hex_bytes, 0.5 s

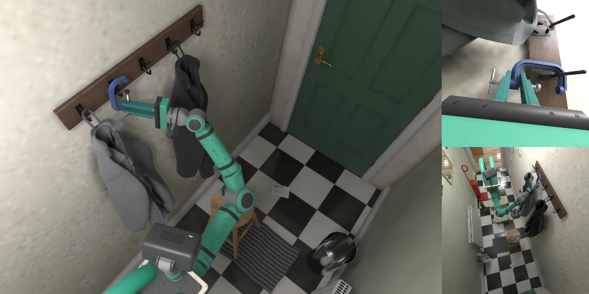R -368 910 727, -98 -12 16, 14 -98 12, 22. Camera 2482, -1 86 51, 100 1 0

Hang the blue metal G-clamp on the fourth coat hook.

7F77F97F98058057F3B9F
